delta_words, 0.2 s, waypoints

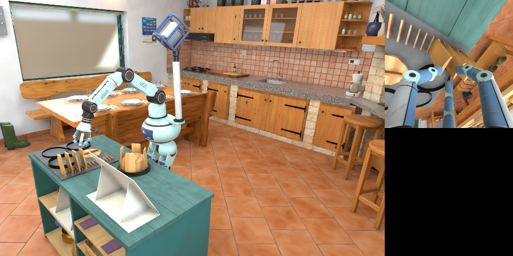R -704 712 1606, -23 94 -26, -65 -35 -68, 31, tips 0 -23 147, 20 11 146, -20 12 147. Base. Camera 897, 1 34 94, 100 -3 0

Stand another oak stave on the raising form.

R down 4 tipaway 0 close 1t500500500i500500500m500500500 B500500500
